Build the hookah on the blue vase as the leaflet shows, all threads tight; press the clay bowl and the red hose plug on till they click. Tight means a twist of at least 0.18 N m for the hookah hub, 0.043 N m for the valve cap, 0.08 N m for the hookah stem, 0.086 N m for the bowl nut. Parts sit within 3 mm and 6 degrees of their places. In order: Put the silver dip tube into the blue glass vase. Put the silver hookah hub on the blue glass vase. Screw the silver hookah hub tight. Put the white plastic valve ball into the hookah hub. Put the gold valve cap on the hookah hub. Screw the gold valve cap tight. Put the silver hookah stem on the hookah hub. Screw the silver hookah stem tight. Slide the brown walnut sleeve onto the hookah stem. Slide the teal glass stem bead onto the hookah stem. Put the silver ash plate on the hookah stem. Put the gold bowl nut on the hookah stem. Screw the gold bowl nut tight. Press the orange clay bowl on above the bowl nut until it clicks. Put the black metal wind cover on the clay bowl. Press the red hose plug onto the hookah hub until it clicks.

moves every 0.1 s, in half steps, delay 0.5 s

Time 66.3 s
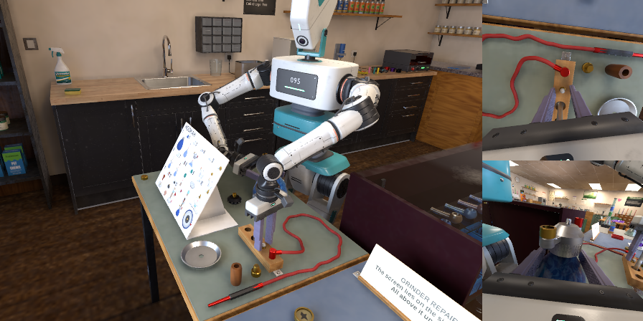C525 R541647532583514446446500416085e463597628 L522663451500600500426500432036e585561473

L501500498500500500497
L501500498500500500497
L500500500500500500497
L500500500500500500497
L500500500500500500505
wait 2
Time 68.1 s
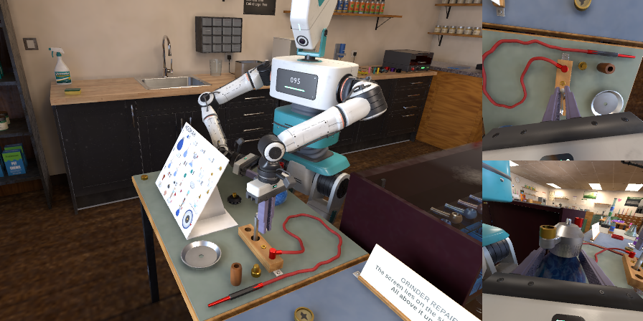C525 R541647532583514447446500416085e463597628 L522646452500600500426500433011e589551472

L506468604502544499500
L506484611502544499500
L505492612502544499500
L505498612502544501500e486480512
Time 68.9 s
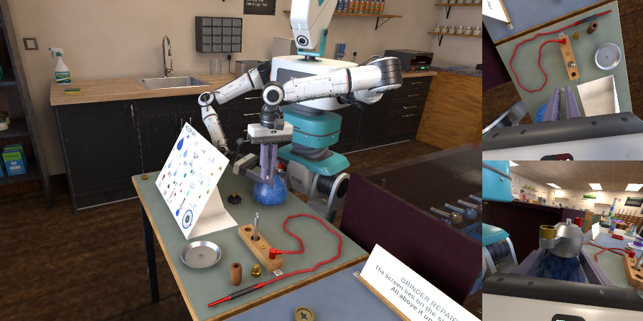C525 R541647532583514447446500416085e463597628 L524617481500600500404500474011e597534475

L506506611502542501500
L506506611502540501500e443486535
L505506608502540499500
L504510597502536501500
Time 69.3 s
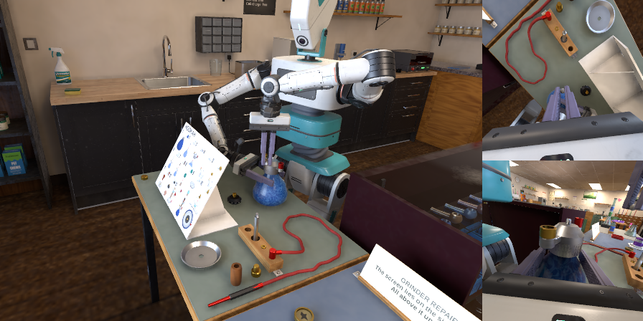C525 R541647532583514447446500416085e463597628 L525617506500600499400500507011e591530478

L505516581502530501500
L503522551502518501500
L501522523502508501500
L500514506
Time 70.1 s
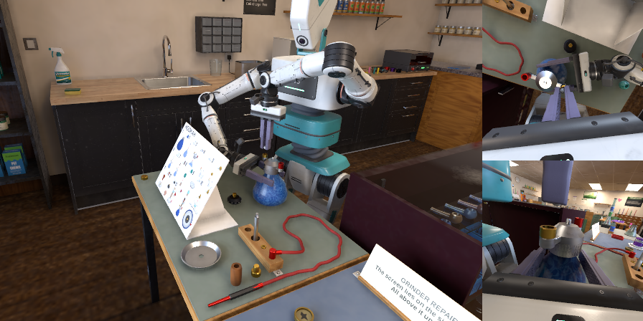C525 R541647532583514447446500416085e463597628 L527621548500600500418500557011e569528491

L502520501
L500516500500500500513
L501510498
L501504498
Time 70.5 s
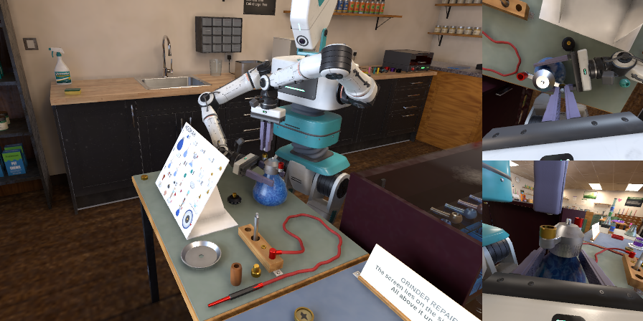C525 R541647532583514447446500416085e463597628 L527623549500600500419500558011e568529492

hold
hold
hold
R499508502499500502540
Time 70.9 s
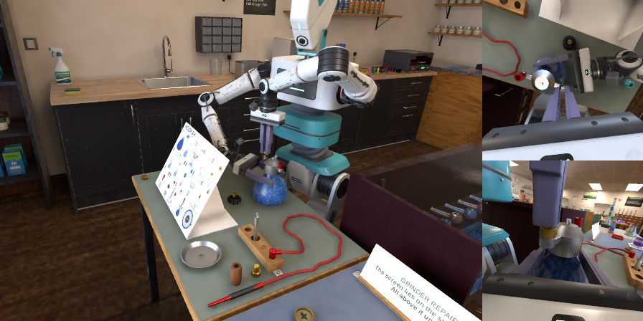C525 R541647532583514447446500416085e463597628 L528627549501600500419501558011e566530492

R499508502499500502540
R499508502501500502540
R499508502501500502540
R498500499500500500527
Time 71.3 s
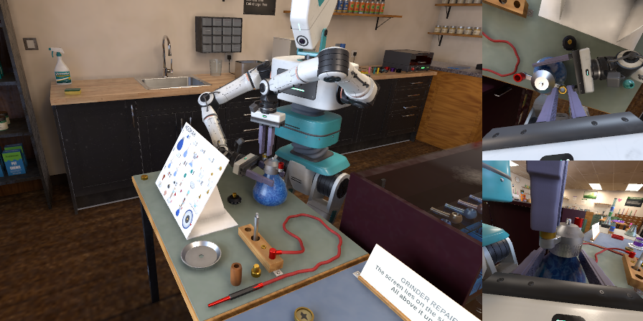C525 R541647532583514447446500416085e463597628 L528627549501600500419500558024e566531492

hold
R493500502 L500490500
R481498509 L500476500500502500500
R463496520 L500458500500504500500e513476504
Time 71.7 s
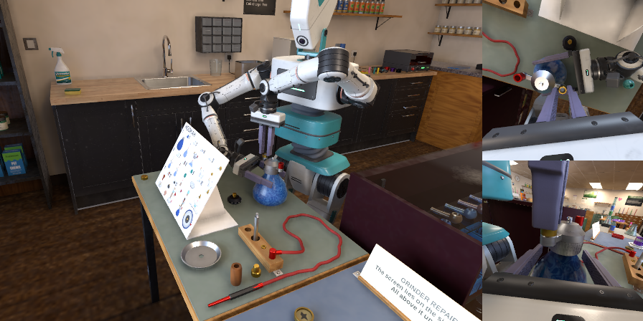C525 R541648532583515447446500416112e463597628 L528627549501600500419500558024e566531492

R447494530 L500440500500506500500
R433488540 L500440500500508500500
R422482549e485464548 L498454499500506500500
R426470557e486456552 L498474501500504500500
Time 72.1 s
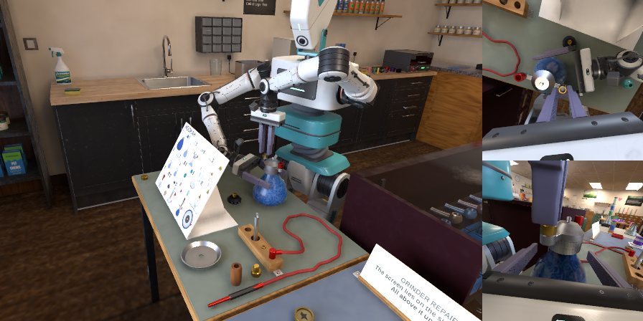C525 R540648533583515447446500416128e463597629 L528626549501600500419500558024e566530492

R441452562 L500490500
R469434560499496502500
R499420552497494503500
R510416549492486514500
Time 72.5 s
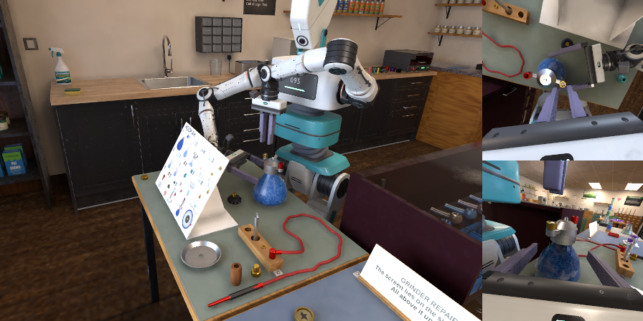C525 R527645540583515446446500416128e461593636 L528614549500600500422500562024e571525492

R503426553482474532500
R487444557476464545500e499436529
R470464558476458551500
R454480555479458554500
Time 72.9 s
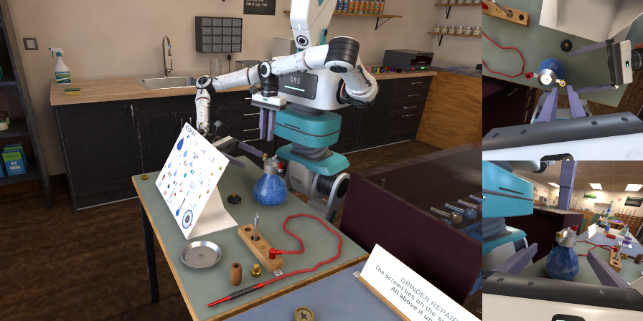C525 R517633553583516447447499415128e459582649 L528611549500600500423500563024e571524492

R438488552484460558500
R424490552488462559500
R410490550492464560500
R400486547496470560500e507460511
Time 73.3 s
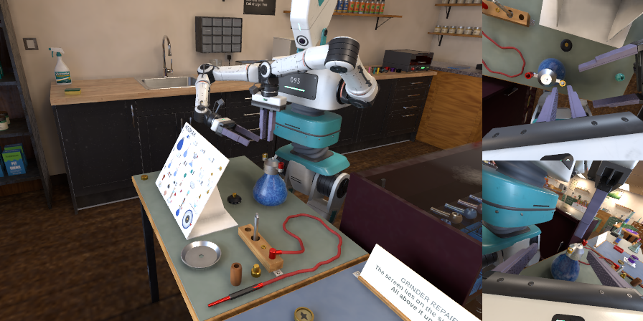C525 R516619565586533462468475408128e459569660 L528611549500600500423500563024e571524492

R397480544501474557500
R397472544505480554500
R397466542505484552500
R400458541506486548500
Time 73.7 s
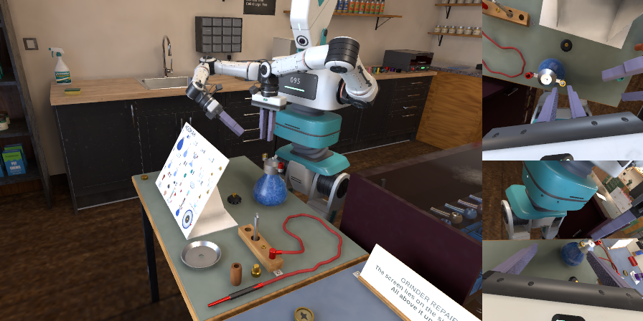C525 R501616577573565480511460409128e460560664 L528611549500600500423500563024e571524492

R404452540507490544500
R416452537509494540500
R431454533508498536500
R448462526506500527500e506482506
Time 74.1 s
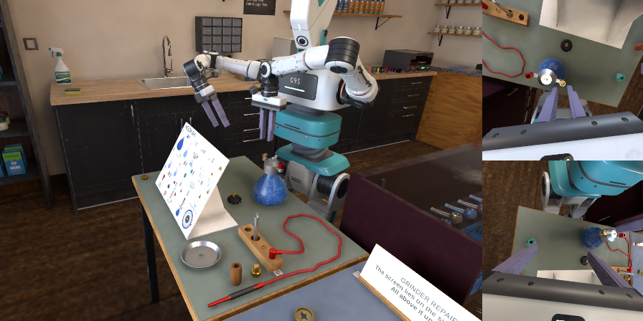C525 R479611587542590491541472413128e462553667 L528611549500600500423500563024e572524492

R465474519504500516500
R480484511503498509500
hold
hold
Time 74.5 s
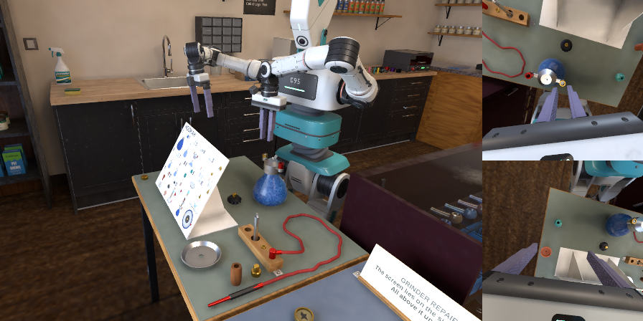C525 R459600596512599497552492415128e464550670 L528611549500600500423500563024e572524492

R500500500
hold
B499500503
B497500511
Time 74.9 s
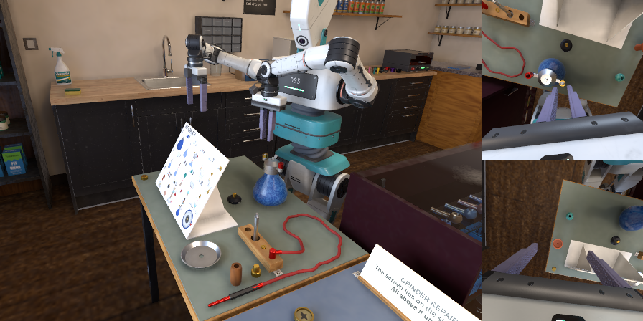C525 R453595599500600500553500415128e465547671 L528611549500600500423500563024e571524492

B495500524
R501500498 B492500536
R501500496 B489499547
B487499556
L502500501 B485499564
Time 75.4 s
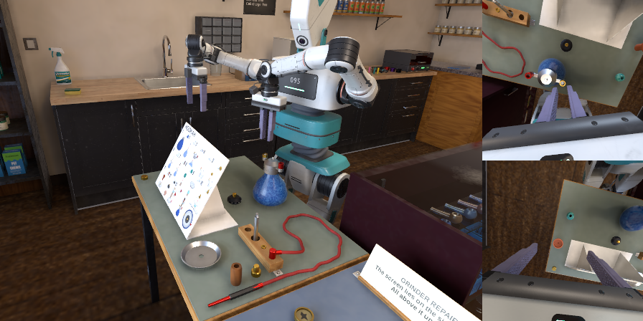C525 R453595599500600500553500415128e465547671 L528611549500600500422500563024e572524492

B483499570
R501500498 B483499574
B483499575
B483499575
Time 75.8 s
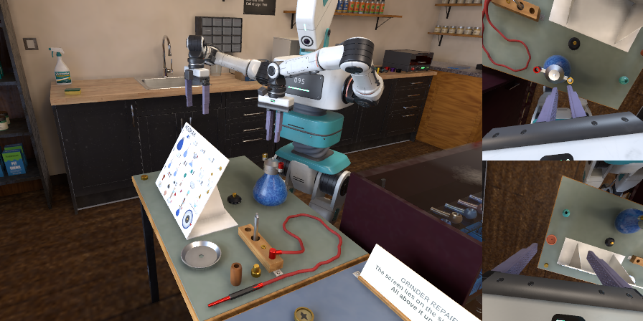C525 R456595588500600500562500421128e460547660 L535612546500600500416500555024e585524494

B483499572
B484499567
B486499560
B488499552
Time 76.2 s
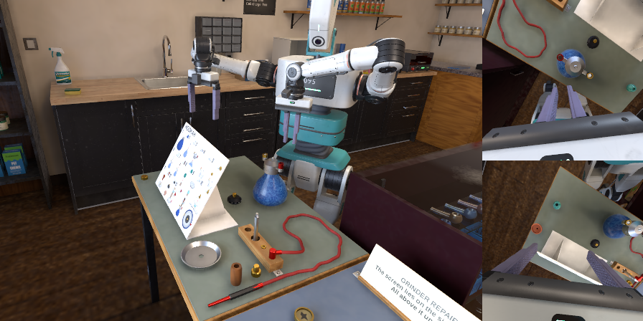C525 R466595567500600500577500436128e455547638 L552611543500600500407500536024e612524502

B490500542
R499500502 B493500531
B496500519
R498500501 L498500499 B499500508
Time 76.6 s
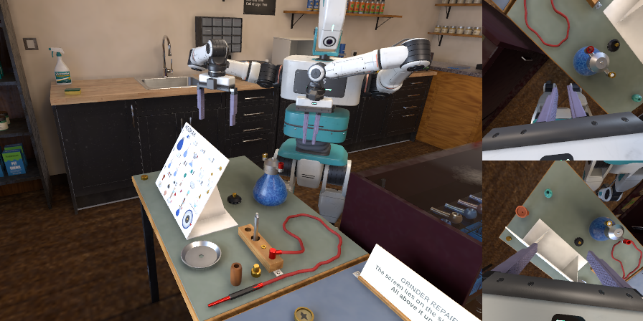C525 R481595547500600501589500455128e454547615 L570611543500600500401500514024e638524517

B500500509
L498500499 B500500521
B500500537
B500500549
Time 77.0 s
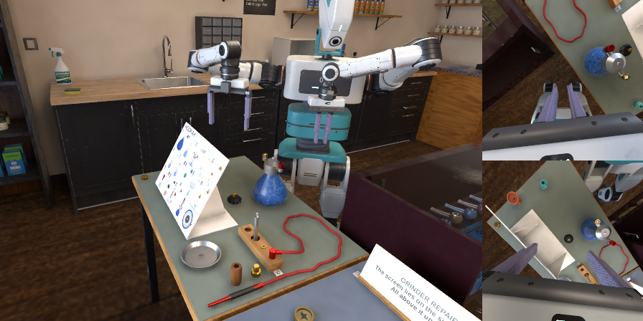C525 R492595538500600500594500467128e456547601 L581611546500600500400500501024e651524528

R501500498 L502500499 B500500559
R501500498 L502500501 B500500566
B500500571
B500500571
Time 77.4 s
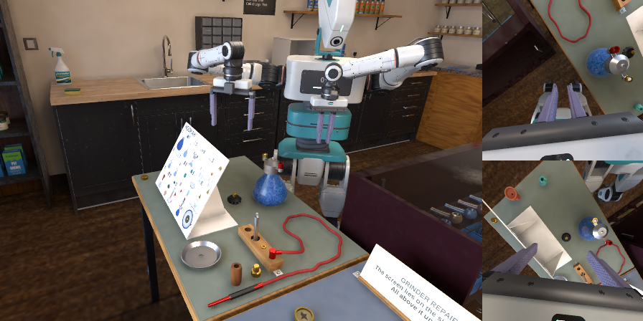C525 R494595534500600500596500471128e457547596 L584611546500600500400500497024e655524531

B500500568
R500500500 B500500563
B500500554
B500500542
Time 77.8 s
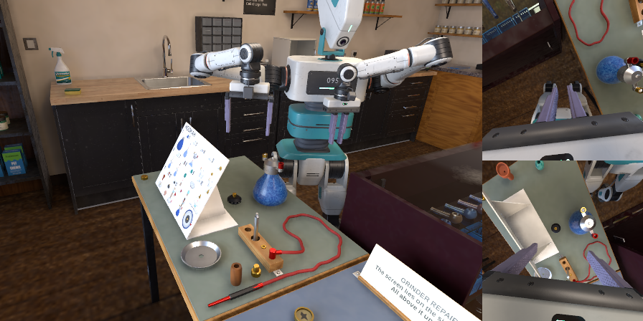C525 R511595518500600500599500488128e463547572 L597611545500600500402500479024e669524543

R498500501 B500500529
B500500515
R496500501 L498500499 B495500500
B482500485
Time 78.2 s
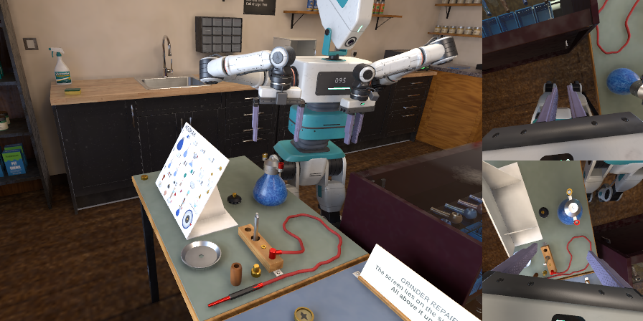C525 R534595503500600500600500509128e475547546 L612611548500600500409500459024e683524561

B469501474
B463501470
B469501475
B484500487
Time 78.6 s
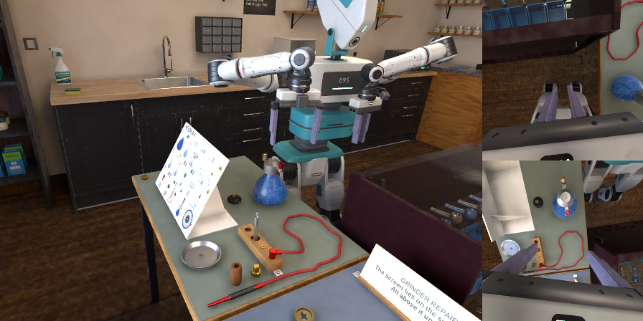C525 R545595498500600500598500519128e483547535 L619611550500600500413500451024e688524570

B500500490
B512500479
B517500468
B515499468
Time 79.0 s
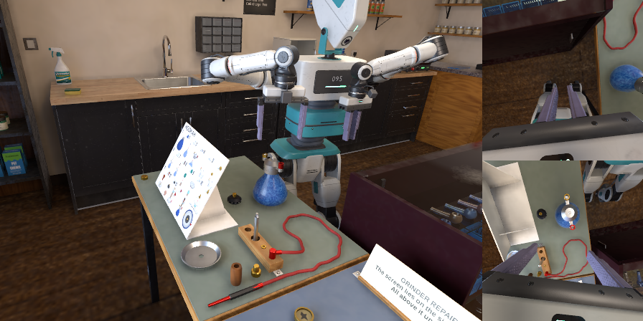C525 R533595513500600500599500512128e474547553 L610611559500600500410500457024e681524574

B508499482
hold
hold
hold
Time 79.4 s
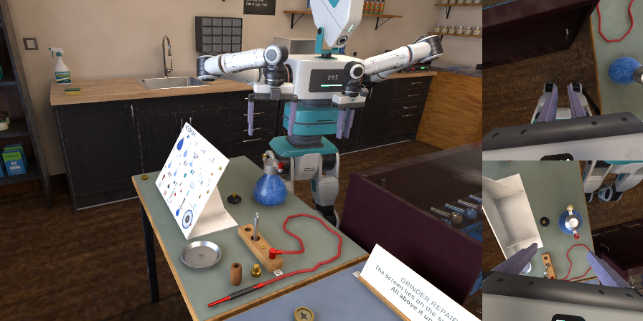C525 R527595518500600500600500507128e469547562 L606611560500600500408500461024e677524572

hold
hold
hold
R485500502500504500460
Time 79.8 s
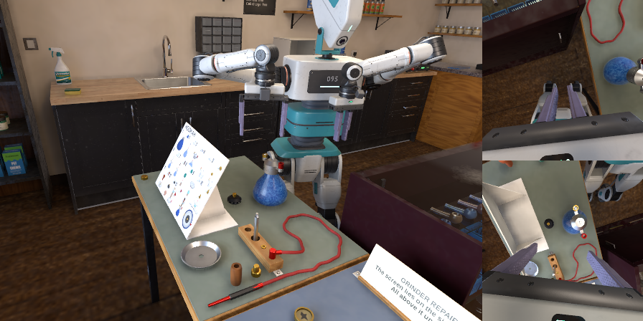C525 R520595517500600500600500501128e466547565 L602612555500600500406500467024e674524562

R466502502500510500460
R443502503500518500460
R422500503500524500500
R405502504500528500460
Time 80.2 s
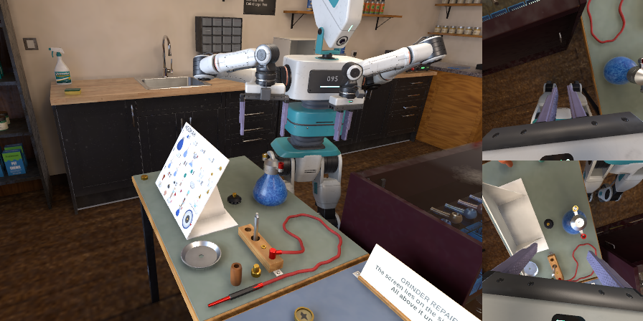C525 R521595517500600500600500501128e466547565 L602612555500600500406500467024e674524563

R396502504500532500460
R392502505499534502470
R389504506499534502500
R391506508501534502500
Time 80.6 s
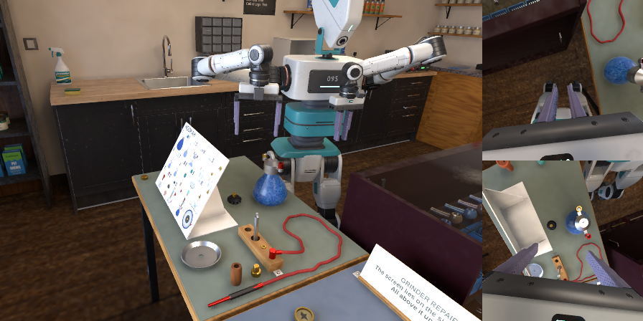C525 R513595518500600500600500494113e463550569 L602611555500600500406500467024e674524563

R392508511501534502500
R395510514499534502500
R397514521499534502500
R399520528499534502500
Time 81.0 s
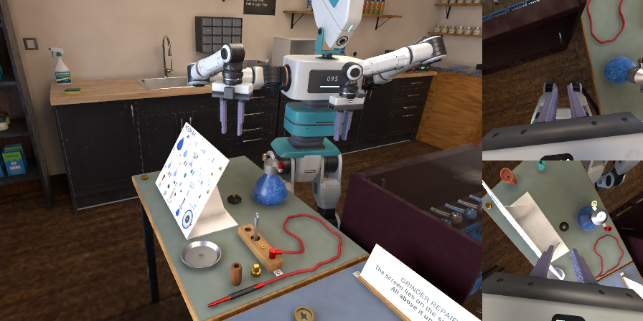C525 R491596519501600500595499470045e458557580 L602611555500600500406500467024e674524563

R400524534499534502500
R404530540501536502500
R409534545501536502500e497508545
R413540553499536502500e497500551
